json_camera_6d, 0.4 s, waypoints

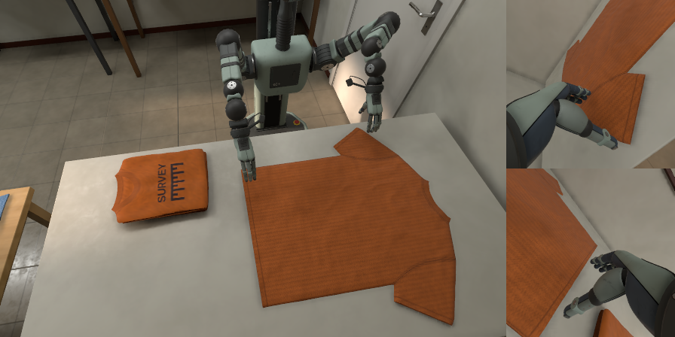R -11 -4 947, 6 66 75, 21 73 -65, 81, tips 13 -10 103, 18 89 104, 3 90 105, -11 90 102. L 445 -190 1087, 0 53 85, -16 -84 52, 81, tips 13 10 103, 18 -89 104, 3 -89 105, -11 -90 102. Base. Camera 1701, -2 -54 -84
{"right": {"position": [-0.011, -0.004, 0.947], "rotation": [0.976, -0.199, 0.092, 0.210, 0.727, -0.654], "gripper": 0.081, "thumb": [0.013, -0.010, 0.103], "index": [0.018, 0.089, 0.104], "middle": [0.003, 0.090, 0.105], "ring": [-0.011, 0.090, 0.102]}, "left": {"position": [0.445, -0.190, 1.087], "rotation": [-0.987, 0.135, -0.086, -0.160, -0.838, 0.522], "gripper": 0.081, "thumb": [0.013, 0.010, 0.103], "index": [0.018, -0.089, 0.104], "middle": [0.003, -0.089, 0.105], "ring": [-0.011, -0.090, 0.102]}, "base": [0.000, 0.000, 0.000]}

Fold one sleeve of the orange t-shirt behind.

{"right": {"position": [-0.011, 0.000, 0.963], "rotation": [0.984, -0.160, 0.076, 0.172, 0.764, -0.622], "gripper": 0.081, "thumb": [0.013, -0.010, 0.103], "index": [0.018, 0.089, 0.104], "middle": [0.003, 0.090, 0.105], "ring": [-0.011, 0.090, 0.102]}, "left": {"position": [0.445, -0.190, 1.087], "rotation": [-0.987, 0.135, -0.086, -0.160, -0.838, 0.522], "gripper": 0.081, "thumb": [0.013, 0.010, 0.103], "index": [0.018, -0.089, 0.104], "middle": [0.003, -0.089, 0.105], "ring": [-0.011, -0.090, 0.102]}, "base": [0.000, 0.000, 0.000]}
